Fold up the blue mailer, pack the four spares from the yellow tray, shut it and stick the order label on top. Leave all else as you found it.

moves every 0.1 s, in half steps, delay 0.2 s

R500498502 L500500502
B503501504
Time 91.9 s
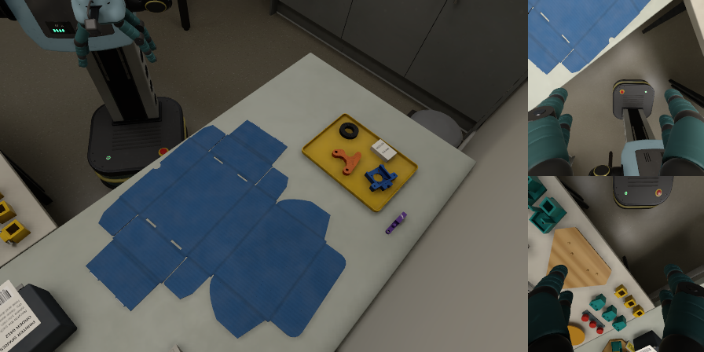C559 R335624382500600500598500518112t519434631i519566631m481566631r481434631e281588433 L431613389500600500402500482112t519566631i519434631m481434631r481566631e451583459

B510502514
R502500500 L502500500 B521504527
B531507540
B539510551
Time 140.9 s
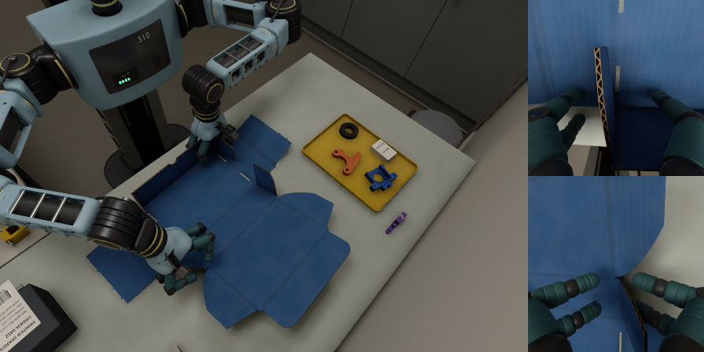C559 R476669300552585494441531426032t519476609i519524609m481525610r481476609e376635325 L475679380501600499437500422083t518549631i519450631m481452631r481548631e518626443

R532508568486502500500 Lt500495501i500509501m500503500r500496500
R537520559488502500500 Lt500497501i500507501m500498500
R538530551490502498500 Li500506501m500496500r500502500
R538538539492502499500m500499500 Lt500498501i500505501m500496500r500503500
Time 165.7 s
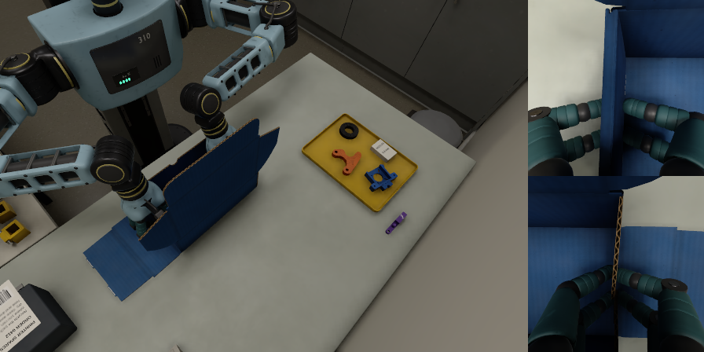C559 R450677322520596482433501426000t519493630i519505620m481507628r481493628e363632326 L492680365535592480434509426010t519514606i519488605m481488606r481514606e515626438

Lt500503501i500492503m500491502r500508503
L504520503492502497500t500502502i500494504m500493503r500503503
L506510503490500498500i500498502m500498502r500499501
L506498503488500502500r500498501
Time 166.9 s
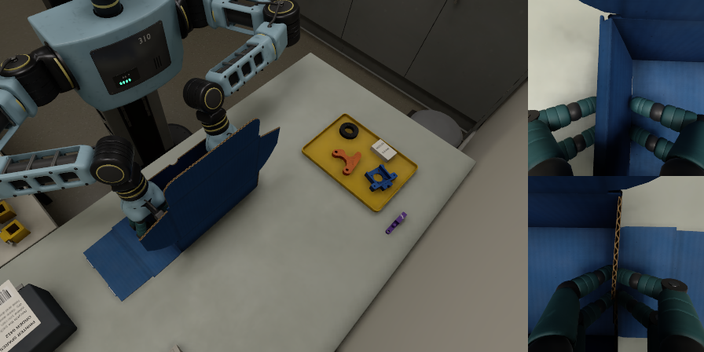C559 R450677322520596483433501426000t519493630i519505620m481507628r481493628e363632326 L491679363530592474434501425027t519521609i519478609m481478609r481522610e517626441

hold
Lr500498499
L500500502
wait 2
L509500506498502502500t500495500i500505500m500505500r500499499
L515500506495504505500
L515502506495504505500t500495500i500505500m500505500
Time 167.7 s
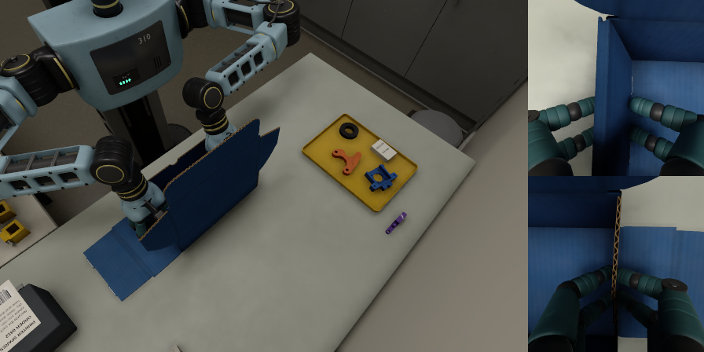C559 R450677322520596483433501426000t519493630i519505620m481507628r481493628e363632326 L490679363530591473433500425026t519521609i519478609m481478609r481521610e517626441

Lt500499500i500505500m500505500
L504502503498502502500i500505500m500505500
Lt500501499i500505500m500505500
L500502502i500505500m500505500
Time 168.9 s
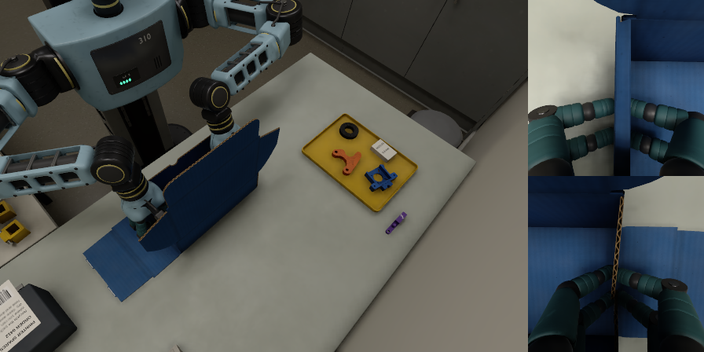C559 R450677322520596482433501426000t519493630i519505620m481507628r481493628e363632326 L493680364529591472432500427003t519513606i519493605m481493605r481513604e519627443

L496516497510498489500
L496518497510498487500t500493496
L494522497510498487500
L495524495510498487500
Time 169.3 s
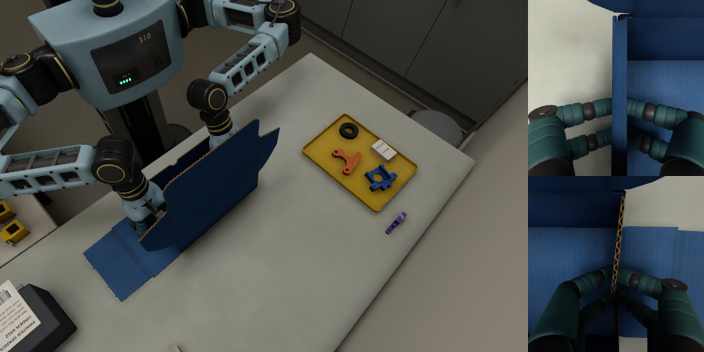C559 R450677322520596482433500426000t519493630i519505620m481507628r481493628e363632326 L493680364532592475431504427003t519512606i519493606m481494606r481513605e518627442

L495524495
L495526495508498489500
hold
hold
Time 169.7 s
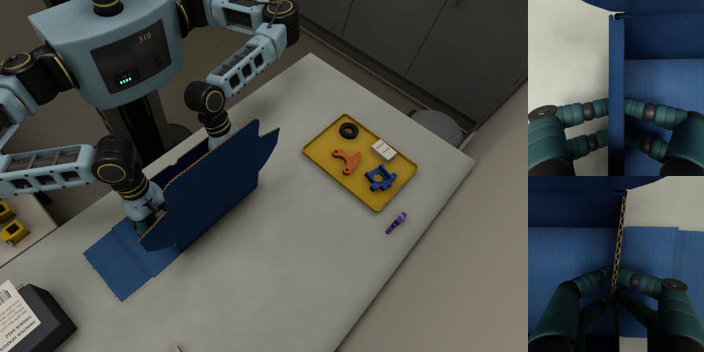C559 R450677323520596482433500426000t519493630i519505620m481507628r481493628e363632326 L493680365534592478431508428003t519512606i519493606m481494606r481513605e516626440

hold
hold
L495526493503498492500i500510493m500509493r500491495
L497526493501498494500t500495498i500508495m500507495r500493497
L497528493498498498500t500496498i500507496m500506496r500494497
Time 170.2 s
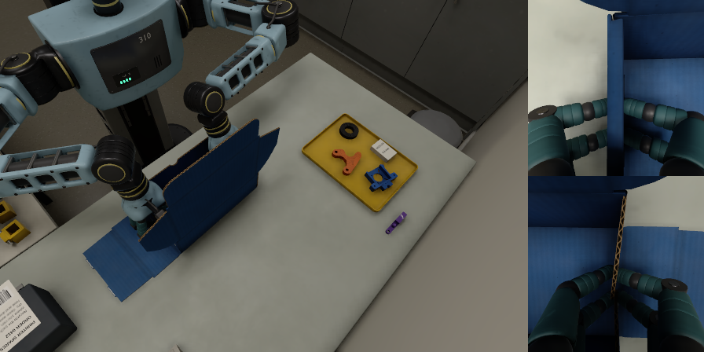C559 R450677323520596482433500426000t519493630i519505620m481507628r481493628e363632326 L493680365534592479431509428003t519512606i519493606m481494606r481513605e516626439

L497530493496498499500t500497499i500506498m500505498r500495499
L497530493496498499500i500505498m500504498r500496499
Lt500498500i500505499m500504499r500497500
L497528493499498496500m500503499
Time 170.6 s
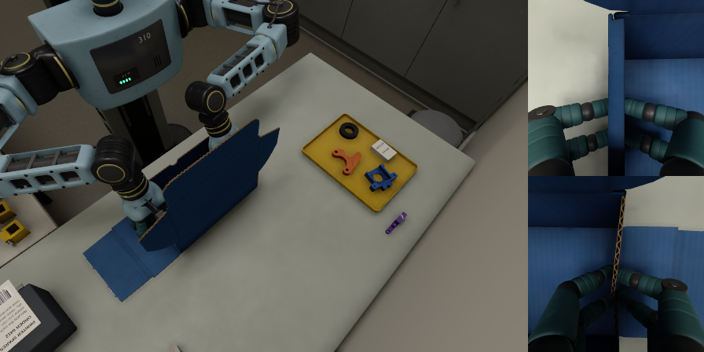C559 R450677322520596482433500426000t519493630i519505620m481507628r481493628e363632326 L493680364532592477431506428004t519512606i519492605m481493605r481513605e517627440

Li500504500r500498500
hold
Lt500499500
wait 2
L499528496499500496500i500502500m500502500r500499500
L499528496498500498500t500499500i500500499m500500499r500500501
Lt500502500i500498500m500498500r500502500
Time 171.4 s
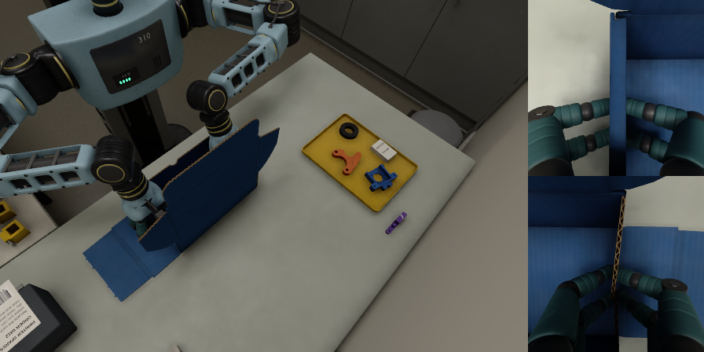C559 R450677322520596482433500426000t519493630i519505620m481507628r481493628e363632326 L493680364531592475431504428005t519512607i519492606m481492605r481513605e517627441

L501524496t500505500i500496500m500496500r500504500
L501516496494498497500t500508501i500490502m500490502r500508501
L501504494492498499500i500488502m500488502r500507502
L501496494t500504502i500491503m500490503r500504503
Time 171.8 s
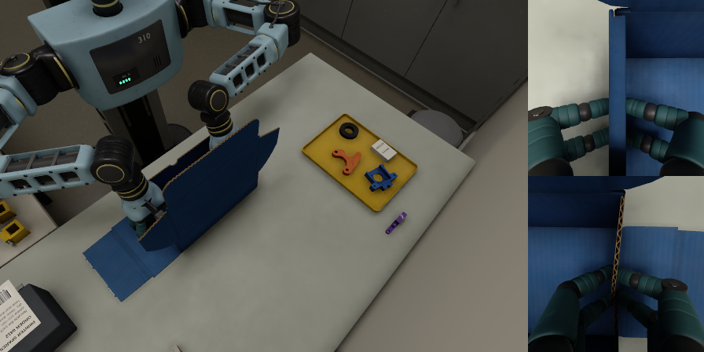C559 R450677322520596482433501426000t519493630i519505620m481507628r481493628e363632326 L492681364529593475431503428009t519514607i519489606m481490606r481515606e518628441

L497488491m500495502r500502502
L495486491t500501501
L493488491i500500501
Lr500500501
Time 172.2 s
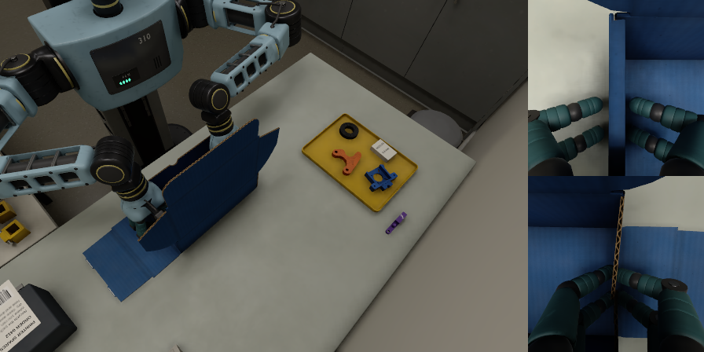C559 R450677322520596483433501426000t519493630i519505620m481507628r481493628e363632326 L492680363528592473431500428026t519521608i519479608m481479608r481521608e518628442

hold
hold
hold
L503506505503500496500
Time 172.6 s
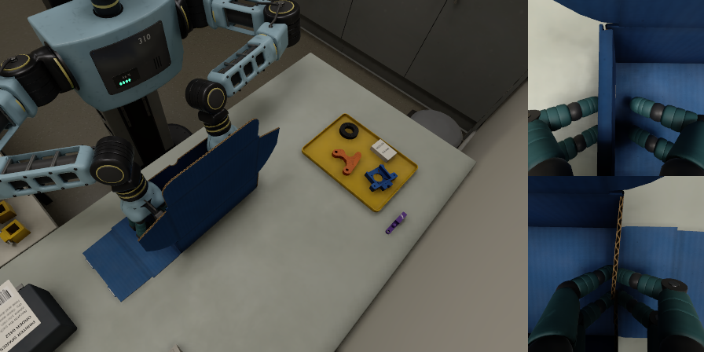C559 R450677322520596483433501426000t519493630i519505620m481507628r481493628e363632326 L491678362530592473431500427026t519521609i519479609m481479609r481521609e517627441

L507512509505500495500e498492500
L507518509507500493500e495496493
L503520505507500493500
L502522502
L502526502503500496500
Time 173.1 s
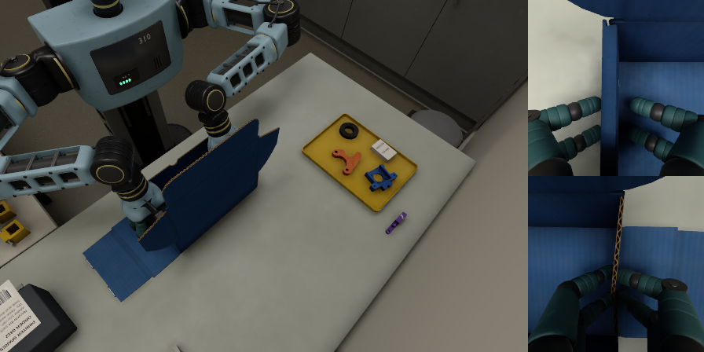C559 R450677322520596483433501426000t519493630i519505620m481507628r481493628e363632326 L492680363532591474431503427026t519521609i519479609m481479609r481521609e517626441

L502528502
L502530500496500499500
L504528501
hold
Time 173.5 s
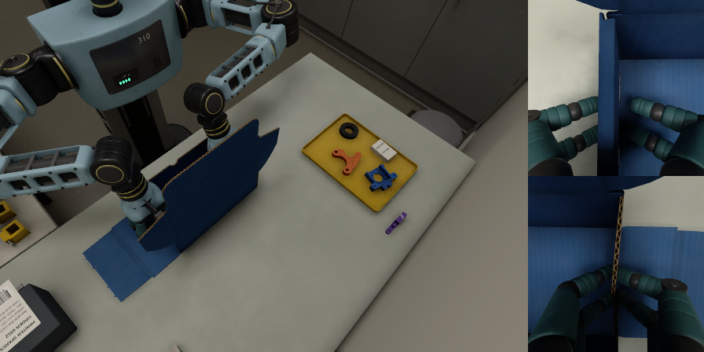C559 R450677322520596482433501426000t519493630i519505620m481507628r481493628e363631326 L492681363532592478431506427026t519521609i519479609m481479609r481521609e516626439

hold
hold
L506512501490500498500r500501500
L506500501486500500500
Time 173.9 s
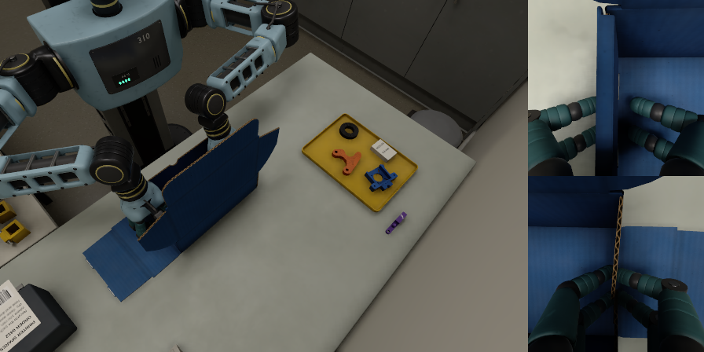C559 R450677322520596483433501426000t519493630i519505620m481507628r481493628e363632326 L492681363530593478432505427026t519521609i519479609m481479609r481521609e516627440

L504492499486500500500
L501486496
L497484495
L495486495
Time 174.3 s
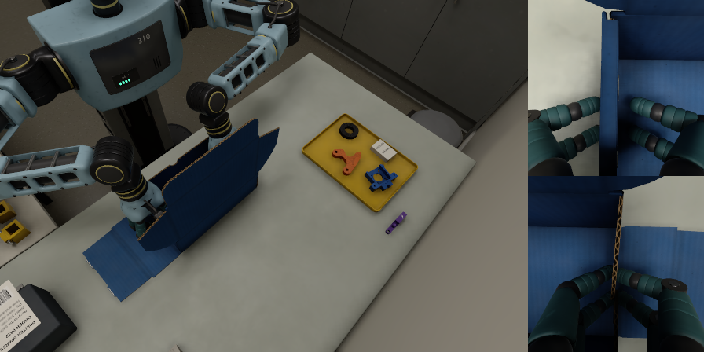C559 R450677322520596483433501426000t519493630i519505620m481507628r481493628e363632326 L492681363529592475432502427026t519521609i519479609m481479609r481522609e517627441

hold
hold
hold
hold
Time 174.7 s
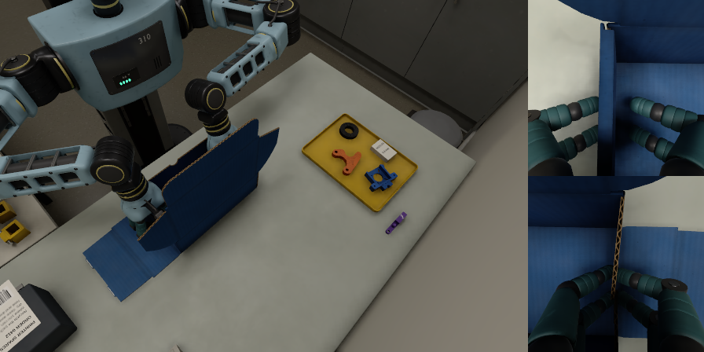C559 R450677322520596483433501426000t519493630i519505620m481507628r481493628e363632326 L491679362530591473432501427026t519521609i519479609m481479609r481522609e517626441

Rt500492500i500503502m500507500r500492501 L500500500
Rt500488499i500512505m500506499r500493500
Rt500490498i500513506m500506499r500494499
Rt500488499i500513505m500507499r500492500
Rt500493501i500511502m500508500r500491501
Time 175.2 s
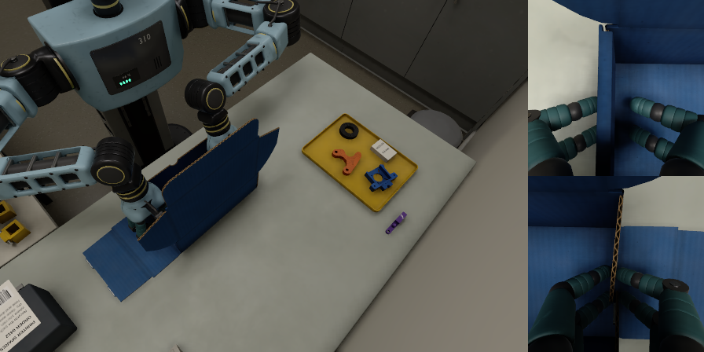C559 R450678322520596483433500426009t519485629i519510623m481511627r481489628e363632326 L491679362530591472432500427026t519521609i519479609m481479609r481522609e517626441

Rt500497502m500510501r500488502
Rt500501502m500510502r500486503
Ri500501500m500505502r500485503
Rr500485502
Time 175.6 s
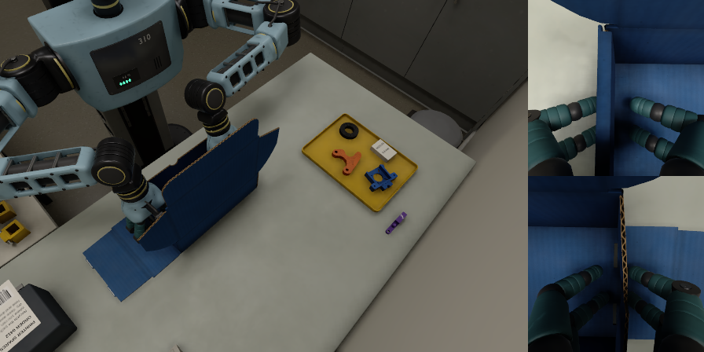C559 R450678322520597483433500426029t519477629i519522626m481518627r481483627e363632326 L491679362530591472432500427026t519521609i519479609m481479609r481522609e517626441

Rm500500502r500487502
Rr500491502
Rm500499502r500498502
Rm500498502r500506502
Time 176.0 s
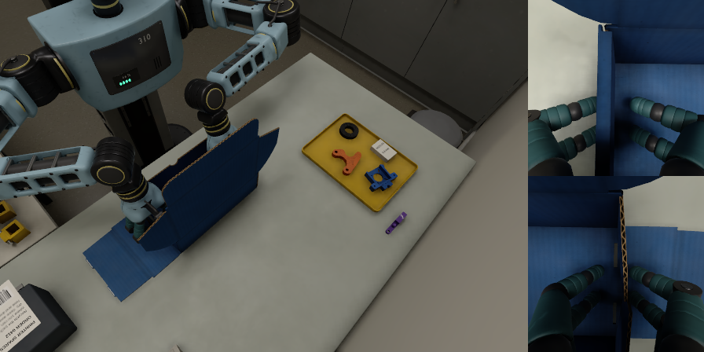C559 R450677322520597483433500426028t519479630i519523626m481523629r481471629e363632326 L491679362530591472432500427026t519521609i519479609m481479609r481522609e517626441

Rm500498501r500507502
R502500500t500491498i500510496m500509497r500497497 L502500502t500495500i500505500m500505500r500495500
R500474500t500492486i500505486m500506482r500500482 L505506507
R500438500t500494483 L509510509i500505500r500495500
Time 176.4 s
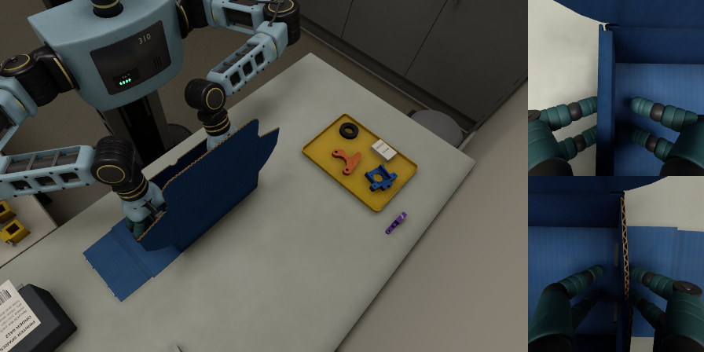C559 R450677322520597483433500426028t519479630i519523626m481522631r481472632e363631326 L491679362530591472432500427026t519521609i519479609m481479609r481522609e517626441

R497406506t500499485i500505494m500501485r500502484 L506508511t500495500i500505500m500505500r500495500
R489398506500500500500t500498494i500500496m500502494r500499494 Lt500495500i500505500m500505500r500495500
R461414488508500503500t500498500i500499499m500501500r500498500 Li500505500r500495500
R433436465518500503500t500504499i500491495m500494498r500505498e456490509 L500502502t500495500i500505500m500505500r500495500
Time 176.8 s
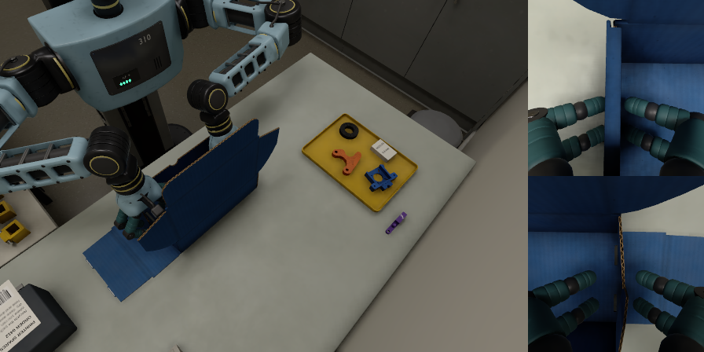C559 R450670322520597483433500426040t518472615i519528614m481528615r481472615e364629326 L493680363530591472432500427015t519516609i519484609m481484609r481516609e518626442

R412462443524500504500t500502499i500499500m500498499r500502499e442502511 L500506502t500497500i500505500m500505500r500495500
R407482433528500504500t500505497i500495498m500493496r500507496e442512511 L500510502t500500501i500501500m500501500r500499500
R417514424530500505500t500498500i500502500m500503500r500498500e454518509 Lt500497497i500507495m500506496r500495496
R430542418530500505500t500501499i500497498m500498499r500502499 Lt500493494i500512490m500511491r500489491
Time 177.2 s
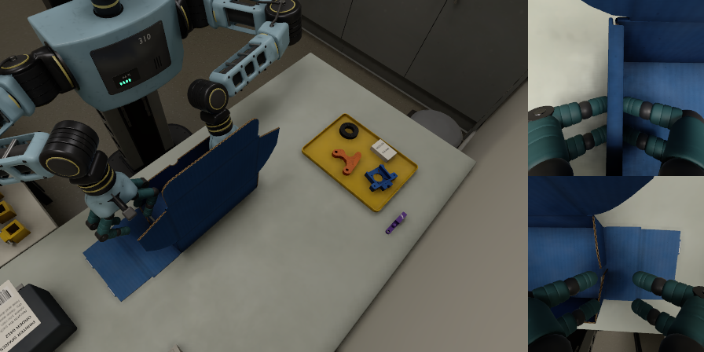C559 R439658316518598492433506426035t519474613i519525612m481525613r481474613e358627327 L493680363530591472432500427006t519511609i519489610m481488609r481511610e518626442

R443566414527500506500t500498500i500503500m500504500r500497500 Lt500490491i500516486m500515487r500485487
R452578419525500506500 L500508500500502500500m500514488
R465594440518500503500 Lt500491493i500514488
R478602462512500502500 L500506502t500492494r500487489
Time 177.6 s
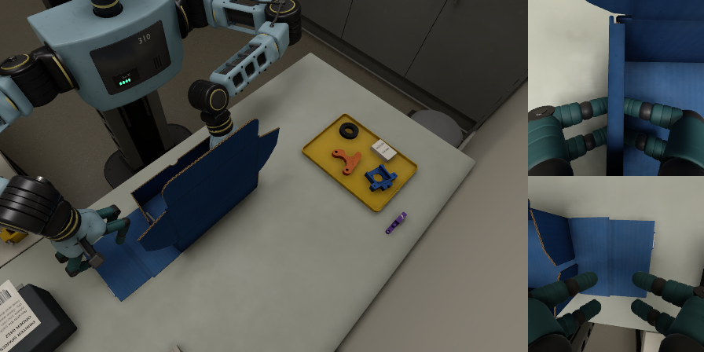C559 R428664303516598508433517428035t519474612i519525611m481526612r481475612e352630328 L493680363530591473432500427003t519510607i519490608m481490608r481509608e518627442

R489578482r500499500
R497546493
hold
hold
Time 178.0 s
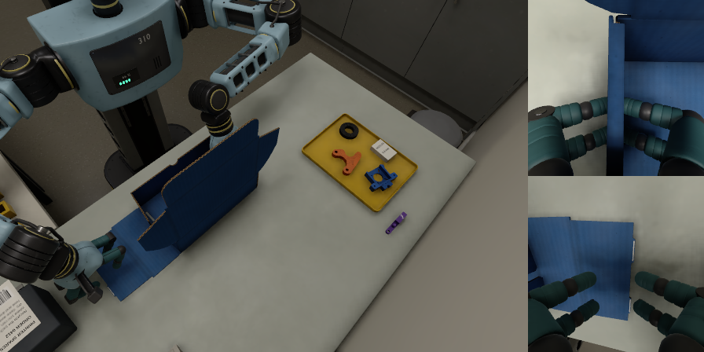C559 R425679297514598516433521429038t519473612i519527612m481527612r481473612e352635328 L493680363529592473431500427003t519510607i519490608m481490608r481509608e518627442

hold
R500498502
hold
hold
R499496504
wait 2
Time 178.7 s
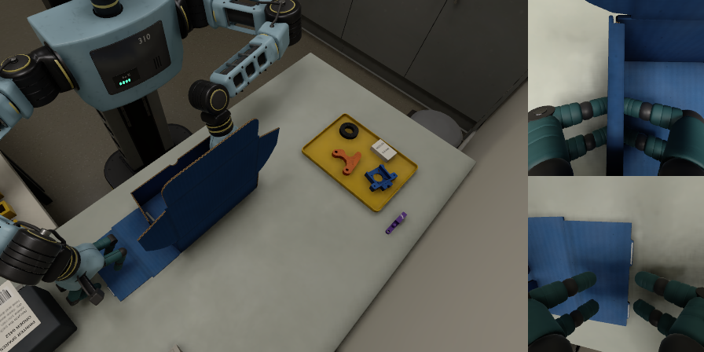C559 R425680297514598515433521429038t519473612i519527612m481527612r481473612e352635328 L493680363529592473431500427003t519510607i519490608m481490608r481509608e518627442

hold
R501514504t500503498i500497498m500497498r500503498
R503526509
R508526515t500503498m500497498r500503498
R513516518i500498499m500497499r500503499
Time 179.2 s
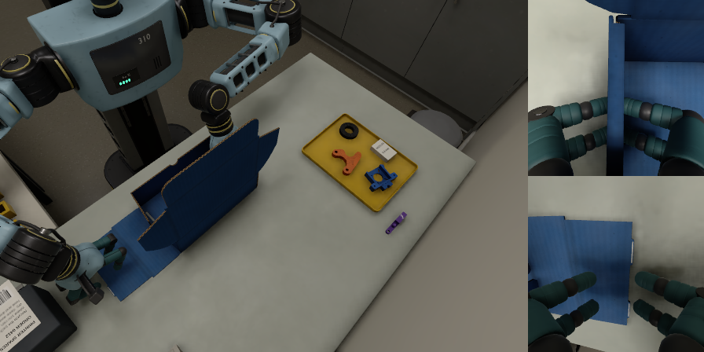C559 R425680297515598515433521429038t519473611i519527611m481527611r481473612e351635328 L493680363529592473431500427003t519510607i519490608m481490608r481509608e518627442

R513504518t500504498i500494497m500493497r500507497
R512498514t500501499i500498499m500498499r500502499
R510494512500500500500t500499500i500501500m500501500r500499500
R509490509i500501500
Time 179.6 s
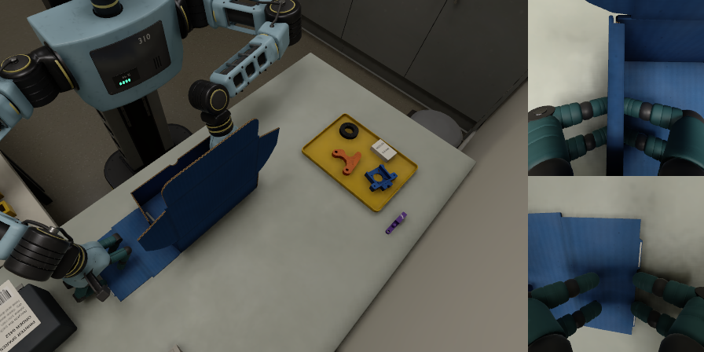C559 R426683299514598515433521429032t519476609i519524609m481524609r481477609e351636328 L493680363529592473431500427003t519510607i519490608m481490608r481509608e518627442

R507486509i500499500m500499500
R507480509i500498499m500498499
R507476509i500497498m500497498
R509472509
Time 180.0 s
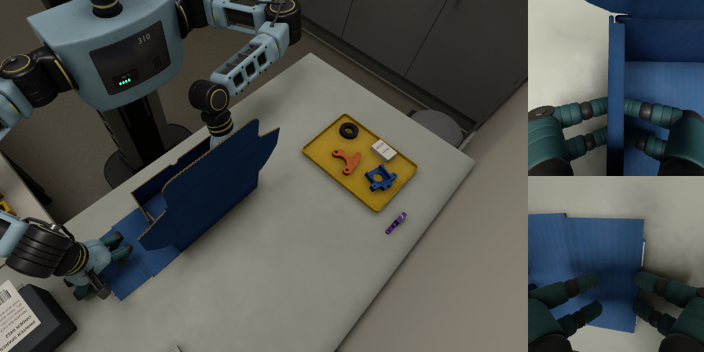C559 R426682300514598515432520429035t519476609i519526611m481526611r481477609e352636328 L493680363529592473431501427003t519509607i519490608m481490608r481509608e518627443

R512468512i500496497m500496497
R514466514
R519464519i500495497m500495497 L498506500
R523462524i500495497m500495497
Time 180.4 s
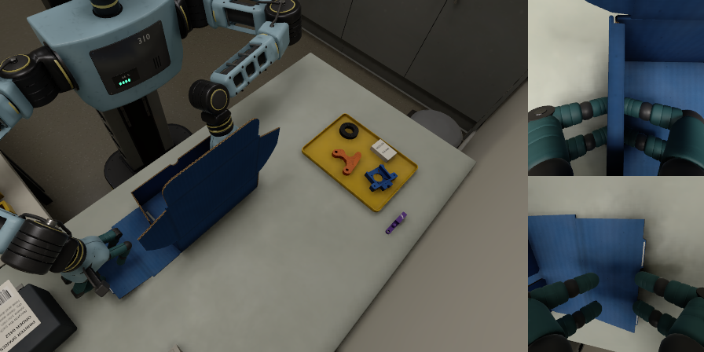C559 R427678300514598515432520429035t519476609i519526611m481526611r481476609e352635328 L493680363529592473431501427003t519509607i519490608m481490608r481509608e518627443

R526466528i500495497m500495497
R529468531i500495497m500495497e521484495
R533474536e519484497
R529480531
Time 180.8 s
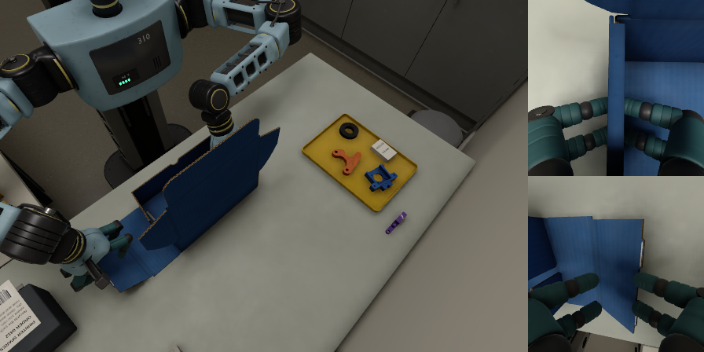C559 R429672302514598514432520429034t519476609i519525609m481525609r481476609e354633327 L493680364529592473431501427003t519509607i519490608m481490608r481509608e518627443

R510488512502500498500
R488496488505500497500
R465508464507500495500i500499502m500500502
R453518452509500491500i500502502m500502502
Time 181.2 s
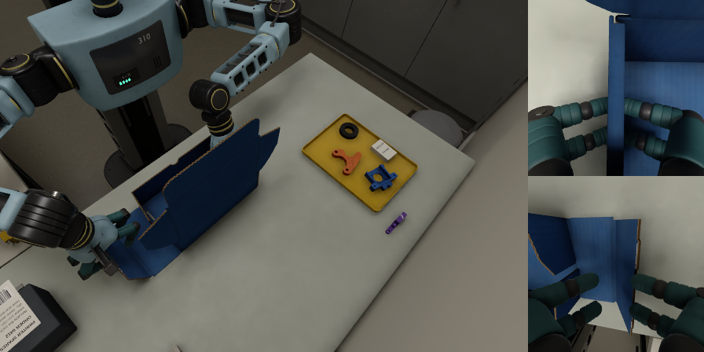C559 R433668306514598514432520429030t519476609i519522606m481522606r481476609e356631327 L493680364529592473431500427003t519509607i519490608m481490608r481509608e518627443

R451544452512500490500i500503502m500503502
R456562459512500488500
R470554473510500489500
R484532485
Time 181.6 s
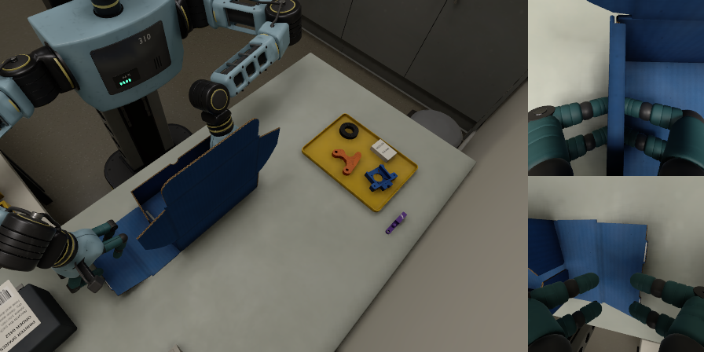C559 R428669301517597518433525430030t519476609i519522608m481522608r481476609e353633328 L493680364529592473431500427003t519510607i519490608m481490608r481509608e518627443

hold
hold
hold
R500500502
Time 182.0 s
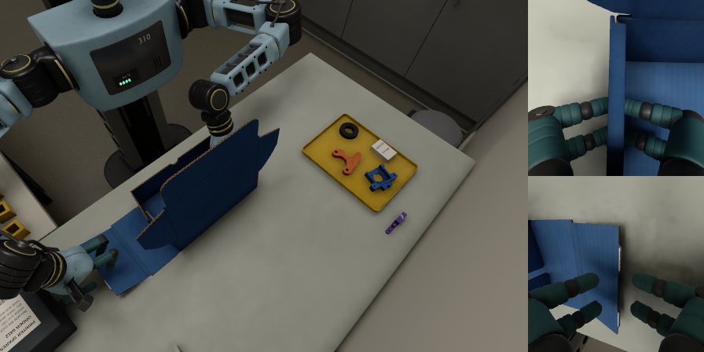C559 R423677296522595524435532432032t519476609i519524609m481524609r481476609e350636329 L493680363529592473431500428003t519510607i519490608m481490608r481509608e518627443

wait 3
R502500502 Lt500492495m500514487
hold
hold
R502514511505502497500
R505528521507504493500
R513526530507502493500
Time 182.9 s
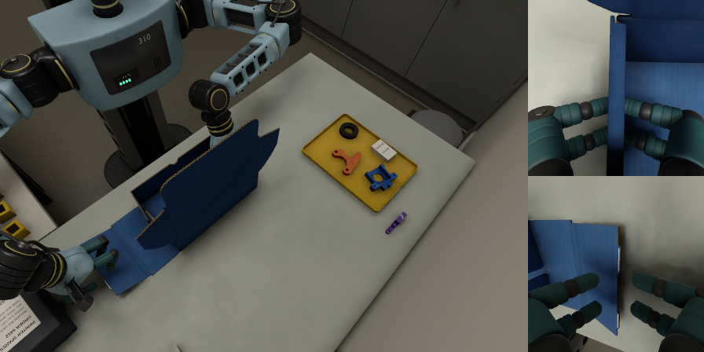C559 R423678296522595523435532432032t519476609i519524609m481524609r481476609e350636329 L493680363529592473431500428003t519510607i519490608m481490608r481509608e518627443

R523514534505502495500
R529498533
R529480533
R527456531496502497500
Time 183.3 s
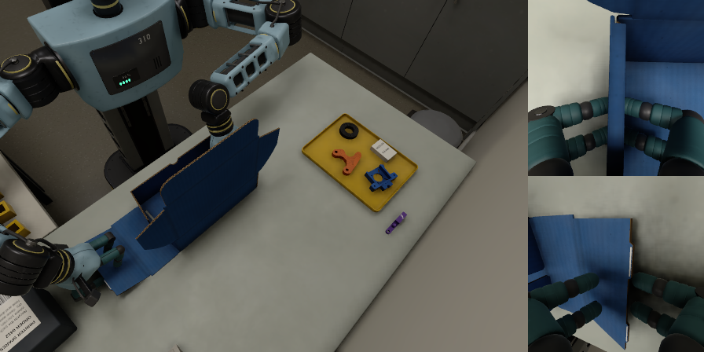C559 R425681300525593526435537434032t519476609i519524609m481524609r481476609e348637329 L493680363529592473431500428003t519510607i519490608m481490608r481509608e518627443

R525436532492502497500
R527422535488504498500
R530416541484504499500
R537420548482504501500e521468495
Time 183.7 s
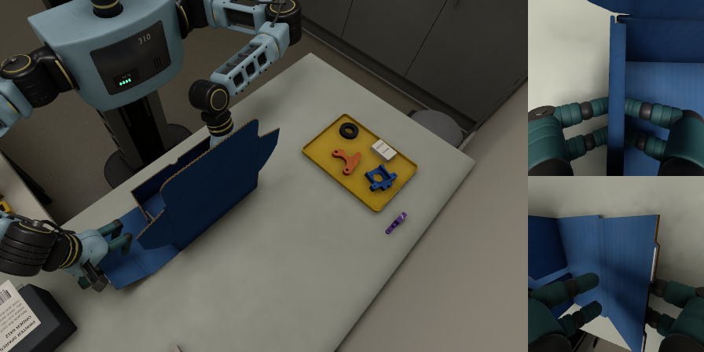C559 R430676305527593525435537434033t519476609i519524609m481524609r481476609e349636329 L493680363529592473431500428003t519510607i519490608m481490608r481509608e518627443

R543424558481502503500e529462495
R550432565479502503500
R557440572479502505500
R563454577479504505500
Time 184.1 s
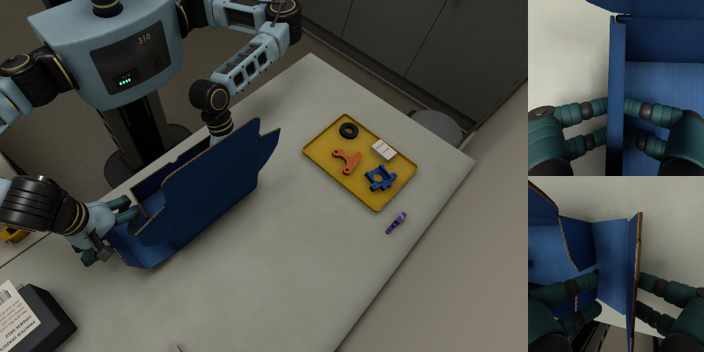C559 R436662313527595514433529432033t519476609i519525609m481525609r481476609e351632328 L493680363529592472431500428003t519510608i519490608m481490608r481509608e518627443

R566466579479504505500m500499500
R570480580483502505500
R572492580487500506500
R566510571489500506500
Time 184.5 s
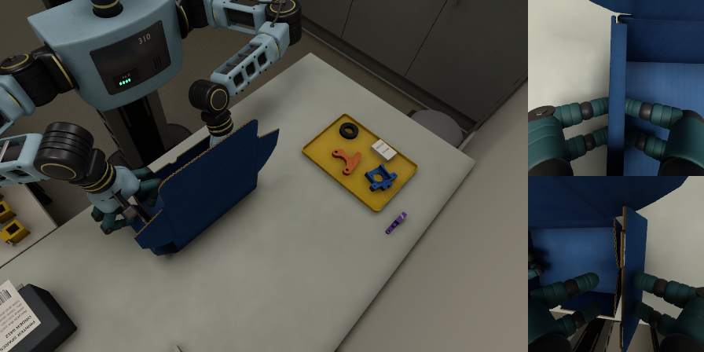C559 R446655324524597502431519430033t519476609i519524609m481525609r481476609e359626327 L493680363529592472431500428003t519510608i519490608m481490608r481509608e518627443

R554524557491500507500m500498500
R540536543491500507500
R531544533491500509500
R523548524491500509500
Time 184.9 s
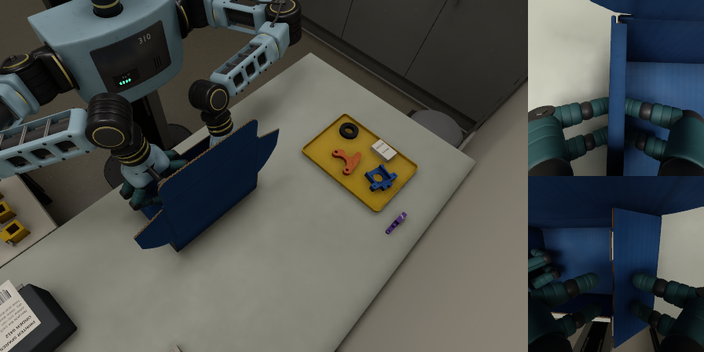C559 R455656334520598496430512429033t519476609i519524609m481525609r481476609e371623327 L493680363529592472431500428003t519510608i519490608m481490608r481509608e518627442

R515550519491500509500
R508548511491500507500e520504501
R505544507493500507500m500499500e516502501
R501530504495500505500
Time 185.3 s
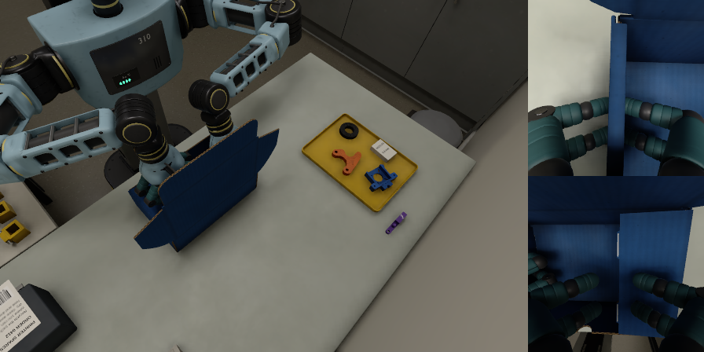C559 R459664338515598491430504429033t519476609i519524609m481524609r481476609e377623327 L493680363529592472431500428003t519510608i519490608m481490608r481509608e518627442

hold
hold
R500502500m500501501
hold
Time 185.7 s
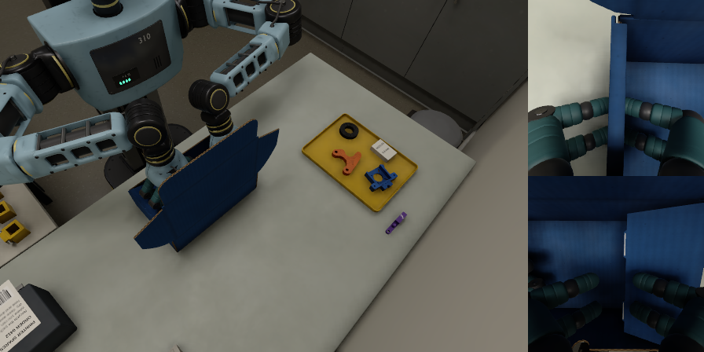C559 R460668339512599488430500429033t519476609i519524609m481523609r481476609e380623327 L493680363529592472431500428003t519510608i519490608m481490608r481509608e518627442

hold
R493474491503502496500t500499501i500501501m500503502r500498501
R483446481505502493500t500490508i500512510m500514510r500487510
R465420464510502489500m500517512
